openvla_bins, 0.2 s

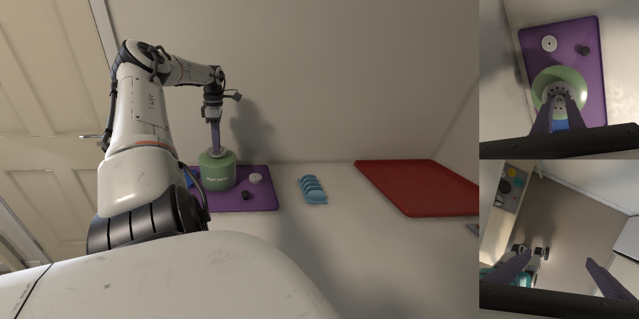R 385 261 -223, 0 86 50, 29 48 -83, 128. L -90 -50 761, 0 86 50, 1 50 -86, 25. Base. Head 73 30. Camera 514, 0 -86 -50

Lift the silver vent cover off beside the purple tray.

128 128 128 128 128 128 255 128 112 118 128 128 128 32 128 128 128 128 128
